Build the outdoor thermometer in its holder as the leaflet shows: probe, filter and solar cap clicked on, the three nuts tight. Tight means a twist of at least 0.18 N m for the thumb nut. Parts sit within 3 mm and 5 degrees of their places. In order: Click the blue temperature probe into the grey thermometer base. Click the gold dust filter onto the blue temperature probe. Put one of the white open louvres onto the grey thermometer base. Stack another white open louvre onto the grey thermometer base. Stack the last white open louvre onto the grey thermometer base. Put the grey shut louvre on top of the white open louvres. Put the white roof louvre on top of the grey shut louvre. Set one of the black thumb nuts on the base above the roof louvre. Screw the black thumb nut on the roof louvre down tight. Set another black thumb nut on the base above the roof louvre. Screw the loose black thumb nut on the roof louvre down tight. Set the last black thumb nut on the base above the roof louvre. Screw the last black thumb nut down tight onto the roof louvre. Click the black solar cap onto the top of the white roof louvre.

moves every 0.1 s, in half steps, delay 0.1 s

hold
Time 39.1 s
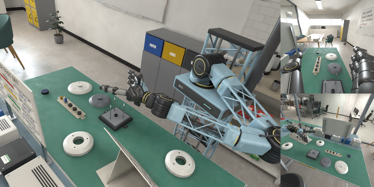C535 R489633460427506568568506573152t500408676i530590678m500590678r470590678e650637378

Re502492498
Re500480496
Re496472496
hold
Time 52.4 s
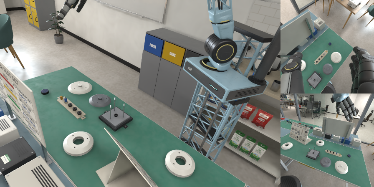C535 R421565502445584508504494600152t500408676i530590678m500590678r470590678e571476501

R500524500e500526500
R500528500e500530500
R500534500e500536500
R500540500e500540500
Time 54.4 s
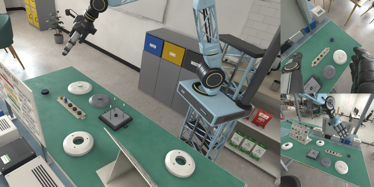C535 R422609502446584508504494600152t500408676i530590678m500590678r470590678e571519501

R500540500e500542500
R500542500e500542500
R500542500e500542500
R500540500e500542500
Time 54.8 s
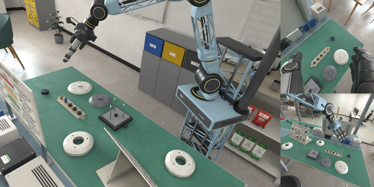C535 R421619502445583508504494600152t500408676i530590678m500590678r470590678e570528501

R500542500e500542500
R502542500e500542500
R500544500e500542500
R500540500e500542500
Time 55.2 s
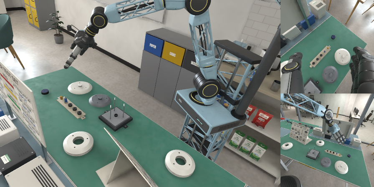C535 R421628502445583508504494600152t500408676i530590678m500590678r470590678e570538501

R500540500e500542500
R500542500e500542500
R500542500e500542500
R500542500e500542500
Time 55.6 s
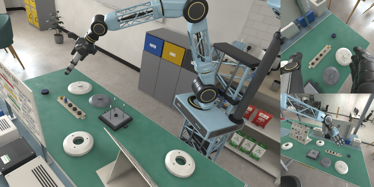C535 R421637502446584508504494600152t500408676i530590678m500590678r470590678e570547501

R500540500e500542500
R500542500e500542500
R500542500e500542500
R502540500e500542500
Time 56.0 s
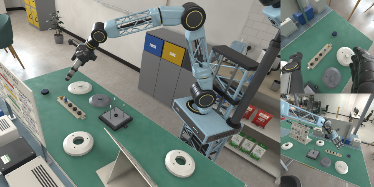C535 R421646502445583508504494600152t500408676i530590678m500590678r470590678e570556501

R500540500e500542500
R500542500e498542500
R500544500e498542500
R500540500e500542500
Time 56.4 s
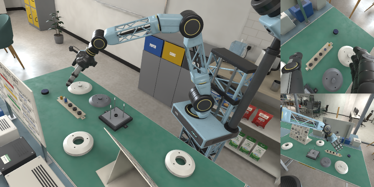C535 R421655502446584508504494600152t500408676i530590678m500590678r470590678e570565501

R500536500e502542500
R500530500e502540500
R500522500e502532500
R500516500e500520500
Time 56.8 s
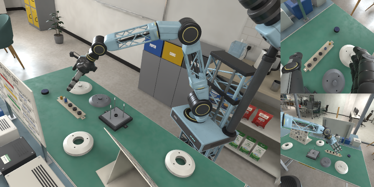C535 R421662502446584508504494600152t500408676i530590678m500590678r470590678e571574501

R500510500e500510500
hold
hold
hold
Ri500503499r500503499
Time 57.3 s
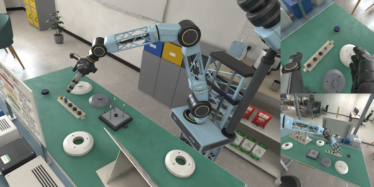C535 R421663502445583508504494600152t500408676i530590678m500590678r470590678e571575501

Ri500512494r500512494
Ri500520490r500520490
Ri500528483r500528483
Ri500522485r500522485
hold
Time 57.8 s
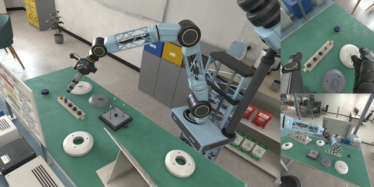C535 R421663502445583508504494600152t500407676i530615665m500590678r470615665e571575501

Ri500506495r500506495
hold
hold
R500502500t500504500m500496500
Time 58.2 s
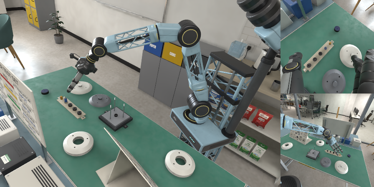C535 R421663502445583508504494600152t500407676i530622659m500590678r470622659e571575501

R496504500t500507500i500502498m500493500r500502498
R492512501t500510500m500490500
R486520501500498500500t500510500m500490500
R482530501500496500500t500510499m500490499
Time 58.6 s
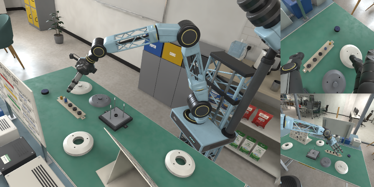C535 R420665502446584507504494600142t500416676i530622659m500581679r470622659e569576501

R478540502500496500500t500508499m500490499
R476550502500494498500t500507500m500490500
R472558502500492498500t500506500m500490500
R474558502500494500500t500507500m500489500
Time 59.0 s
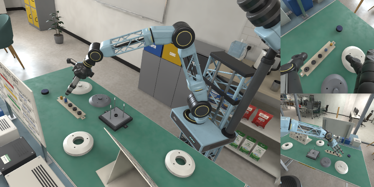C535 R415674503446584505499493600120t500425676i530622660m500568678r470622660e561580502

R476552500500494500500t500508500m500488500
R482542499t500508499m500488500
R486536503500496502500t500508499m500488500
R490526501t500508500m500489500
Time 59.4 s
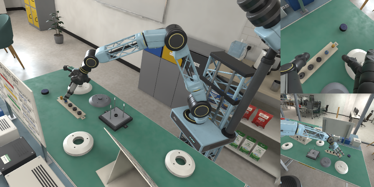C535 R410685503447584503496493600097t500434676i530622660m500554678r470622660e554584503

R496514502t500509500m500489500
R498508500t500509500m500489500
Rt500510500m500488500
Rt500510500m500488500
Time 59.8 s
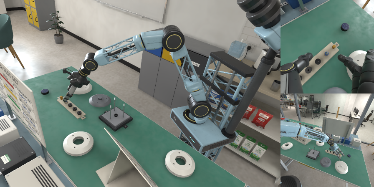C535 R409688503446584503495493600074t500443676i530622660m500541678r470622660e553584503

Rt500510500m500488500
Rt500511500m500488500
Rt500511500m500495500
Rt500512500m500495500
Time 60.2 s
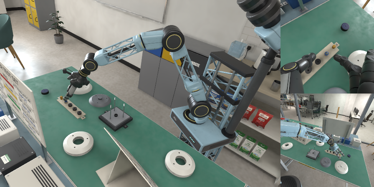C535 R409688503446584503495493600049t500455676i530622660m500527678r470622660e553584503

Rt500512500m500498500
Rt500512500
Rt500502499m500497499
Rt500508498i500501499m500486496r500501499
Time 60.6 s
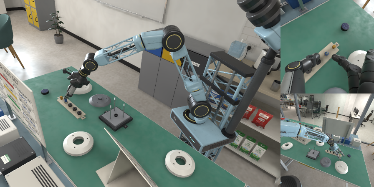C535 R409688503446584503495493600033t500468676i530622660m500524678r470622660e553584503

Rt500502500i500503497m500500501r500503497
Rt500504500i500503497m500503501
R500502500t500503501m500507502
R498510500i500505496r500505496
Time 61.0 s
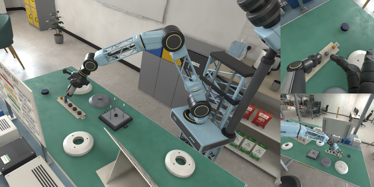C535 R409688503446584503495493600027t500471675i530621660m500522678r470621660e553584503

R492520501
R488530501i500503497r500503497
R486534501
R486532501
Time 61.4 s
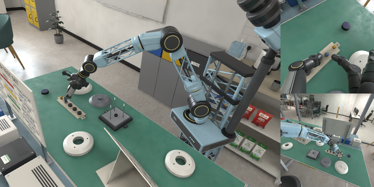C535 R407693503446584503495493600027t500473676i530625657m500524678r470625657e549587503

R488528501
R490520501
R494514500
hold
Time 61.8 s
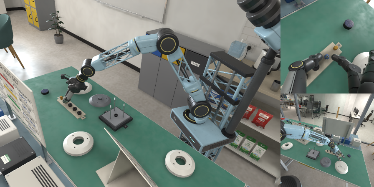C535 R405699503446584503495493600027t500473676i530625657m500524678r470625656e546589503

hold
hold
hold
hold
R500498500500502498500t500503500m500497500
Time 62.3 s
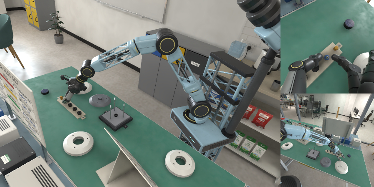C535 R405699503446584503495493600027t500473676i530625657m500524678r470625656e546589503

R502498500t500505500m500495500
Rt500505500m500495500
Rt500505500m500495500
Rt500505500m500495500
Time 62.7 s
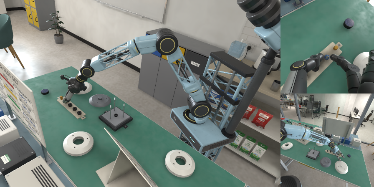C535 R405699503447584503496493600017t500478676i530625657m500519678r470625656e546589502

Rt500505500m500495500
Rt500502500m500495500
R500498500t500508497i500497503m500487495r500497503
R500490500t500516493i500493506m500474487r500493506
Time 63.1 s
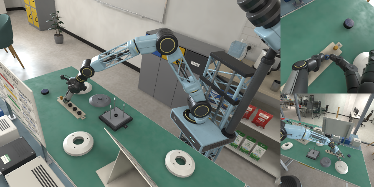C535 R405699503447584503496493600012t500481676i530625657m500516679r470625657e546589502

R502476500t500524488i500493506m500464479r500493506e511492511
R516458495i500492506m500466480r500492506e527480510
R535446491t500524489i500492506m500465481r500492506e544468499
R564440477i500492506r500492506e569456487
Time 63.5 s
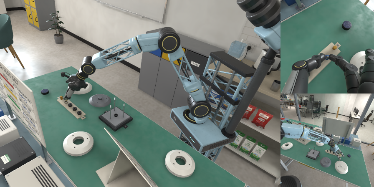C535 R409691502446584503496493600009t500482675i530615665m500514678r470615664e552585503

R590442469500504500500i500492505m500465480r500492505e591448481
R604444468i500492505r500492505e601446480
R610450466500504498500i500492505r500492505
R612454465500506498500i500492505r500492505
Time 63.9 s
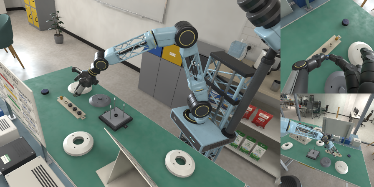C535 R430679495446584504498494600009t500482675i530606671m500514678r470606671e573574499

R612456463500506498500i500492504r500492504
R612458463500504496500
R612460465500504496500
R612462465502506498500i500496501r500496502
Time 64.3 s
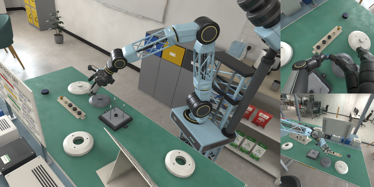C535 R454670487446584506502494600009t500482675i530598675m500514678r470598675e597566499

R614464463502506498500
R614466463500504498500
R612470465500504498500
R604480468
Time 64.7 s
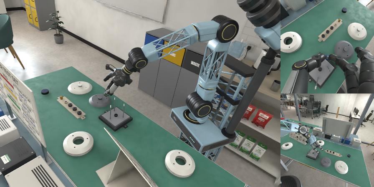C535 R479662480446584508506494600009t500482675i530594676m500514678r470595677e621564504

R588492471502504496500
R559506480
R531516490
R510512497
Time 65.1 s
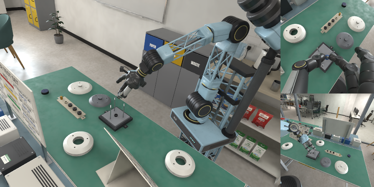C535 R492662475447584510507493599009t500482675i530594676m500514678r470594677e631564507

R502504498
R500500498
hold
hold
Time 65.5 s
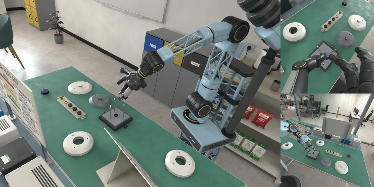C535 R493663475447584510507493600009t500482675i530594676m500514678r470594677e631564507

R500510496
R500522494498502502500
R500542496
R500558498
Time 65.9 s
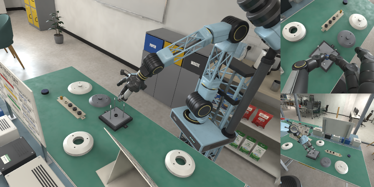C535 R493668474447584509508494599009t500482675i530594676m500514678r470594677e629564506

R500566498
R500564500
R500558500
R500554500
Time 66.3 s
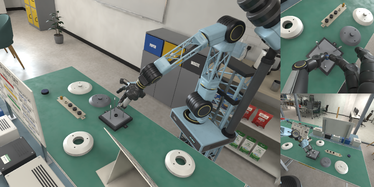C535 R493682474447584510508494599009t500482675i530594676m500514678r470594677e622564503

R500542500
R502530500
hold
hold
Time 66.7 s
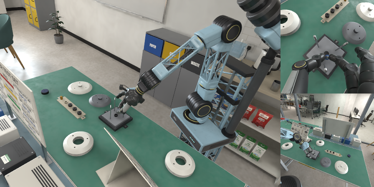C535 R493689474447584509508494599009t500482675i530594676m500514678r470594677e618564502

R500500500
hold
hold
hold
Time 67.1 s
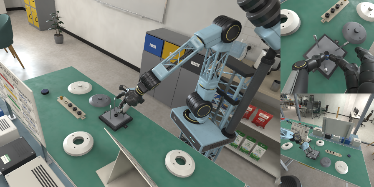C535 R493689474447584509508494599009t500482675i530594676m500514678r470594677e618564502

hold
R496500502
R492500503
R490502501
R490502501502500500500
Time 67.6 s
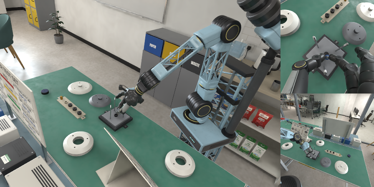C535 R491689474447584509508494599009t500482675i530594676m500514678r470594677e617564501

R490502501
R490502501
R490504501
R492506501
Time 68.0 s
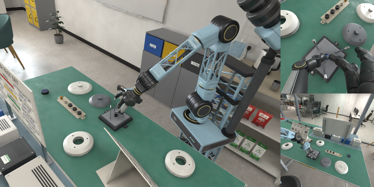C535 R489690474447584510508493599009t500482675i530594676m500514678r470594677e614564501

R496508500
R498510500
R500510500
R500510500
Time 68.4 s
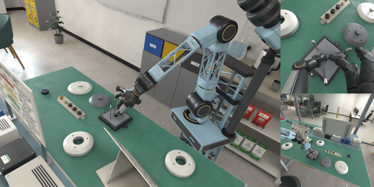C535 R489692474447584510508493599009t500482675i530594676m500514678r470594677e613564500

R500510500
R500510500
R500508500
R500500500
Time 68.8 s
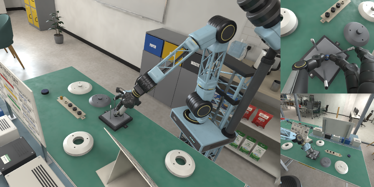C535 R489693474447584510508493599009t500482675i530594676m500514678r470594677e611564500

hold
hold
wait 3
R500502502
R500504502
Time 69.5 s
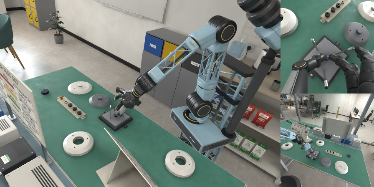C535 R489693474447584510508493599009t500482675i530594676m500514678r470594677e612564500

R500508500
R500510500
R500512500
R500514502
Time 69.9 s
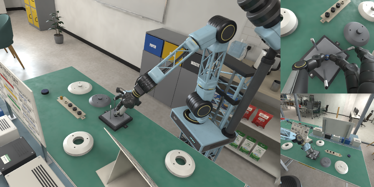C535 R489693474446584510508493599009t500482675i530594676m500514677r470594677e611564500

hold
hold
R500506500
R500502500
